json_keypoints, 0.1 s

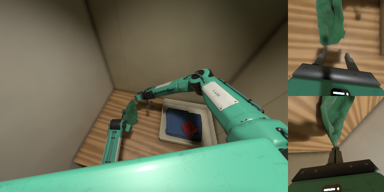R 691 -9 146, 32 66 -68, -52 72 46, 2. L 476 67 105, 32 -19 -93, -51 -86 0, 61. Base. Head -9 52. Camera 129 -12 906, 61 -9 -79, -15 -99 0
{"right": {"points": [652.6, -88.1, 228.1, 696.5, -17.2, 141.1, 685.0, -1.1, 151.2]}, "left": {"points": [437.7, 89.8, 215.9, 455.4, 32.0, 104.6, 496.8, 102.1, 104.5]}, "base": [0.0, 0.0, 0.000], "head": [-0.151, 0.902]}

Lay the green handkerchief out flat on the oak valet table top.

{"right": {"points": [653.2, -88.4, 227.8, 697.4, -18.1, 140.4, 685.0, -0.7, 151.4]}, "left": {"points": [460.6, 73.8, 213.7, 474.9, 20.4, 100.0, 512.5, 90.3, 99.6]}, "head": [-0.149, 0.905]}
